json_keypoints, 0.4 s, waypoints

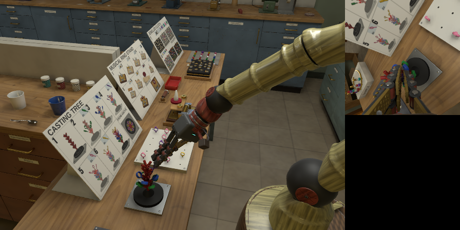R 475 -41 991, 61 25 -75, -56 -54 -63, 4. Base. Camera 281 589 1594, 19 -81 -55, -97 -23 0
{"arm": {"points": [402.0, -70.4, 1081.0, 481.8, -34.3, 998.1, 468.4, -47.4, 983.0]}, "base": [0.0, 0.0, 0.000]}

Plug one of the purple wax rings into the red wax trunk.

{"arm": {"points": [403.0, -68.8, 1079.4, 481.9, -33.8, 995.5, 470.6, -44.8, 982.7]}, "base": [-0.1, 0.0, 0.000]}
